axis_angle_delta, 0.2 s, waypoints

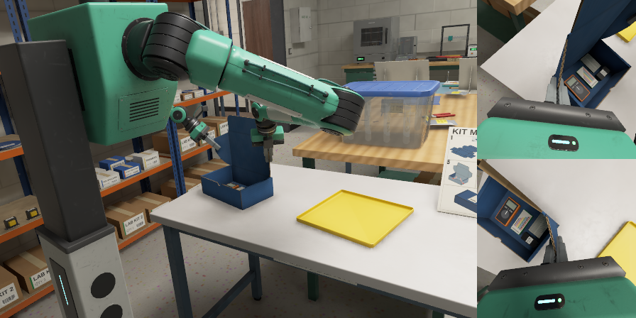R 555 -106 169, 28 22 -94, 65 -76 1, 2. L 593 192 164, 39 -58 -71, -84 -54 -2, 2. Base. Camera -438 -880 590, 70 65 -31, 65 -75 -9

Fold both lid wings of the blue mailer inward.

right position: -0.6 0.6 -0.1; rotation: -0.04 -0.20 -0.98 8.7; gripper: 0.0
left position: -1.0 -0.5 -0.2; rotation: -0.06 -0.14 0.99 8.3; gripper: 0.0
